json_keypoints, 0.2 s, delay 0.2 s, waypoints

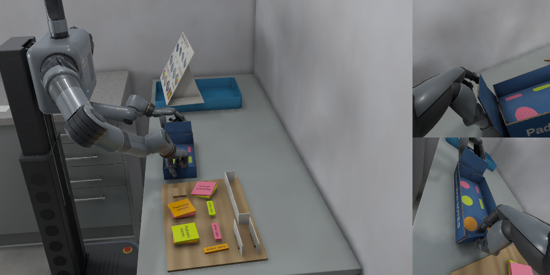R 430 -149 30, 1 0 -100, 61 79 1, 0, tips 14 33 123, 24 50 123, 6 44 64, -13 42 59. L 445 150 66, 48 -25 -84, -88 -14 -46, 54, tips 17 1 123, 28 -94 125, 6 -44 75, -13 -40 67. Base. Camera 454 -1511 909, 6 88 -47, 100 -9 -3
{"right": {"points": [428.7, -148.9, 150.1, 424.1, -157.0, 30.1, 436.3, -141.1, 30.2], "thumb": [14.3, 33.1, 122.9], "index": [23.7, 49.7, 123.2], "middle": [5.6, 44.4, 63.6], "ring": [-13.4, 41.8, 58.8]}, "left": {"points": [388.0, 180.0, 167.1, 413.1, 144.8, 49.3, 477.6, 155.0, 83.0], "thumb": [16.6, 1.4, 123.3], "index": [27.8, -93.6, 125.3], "middle": [5.6, -43.7, 74.7], "ring": [-13.1, -39.7, 66.7]}, "base": [0.0, 0.0, 0.000]}

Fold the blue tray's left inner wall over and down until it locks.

{"right": {"points": [431.0, -150.7, 142.0, 424.5, -159.5, 22.1, 436.8, -143.7, 21.9], "thumb": [17.1, 37.1, 122.1], "index": [23.6, 46.8, 122.3], "middle": [5.6, 44.2, 65.7], "ring": [-13.5, 41.9, 59.2]}, "left": {"points": [386.5, 162.0, 172.1, 413.6, 131.2, 53.5, 477.6, 137.6, 89.4], "thumb": [16.4, 2.2, 124.2], "index": [27.7, -93.6, 125.3], "middle": [5.6, -44.1, 74.7], "ring": [-13.1, -39.7, 66.8]}, "base": [0.0, 0.0, -0.001]}
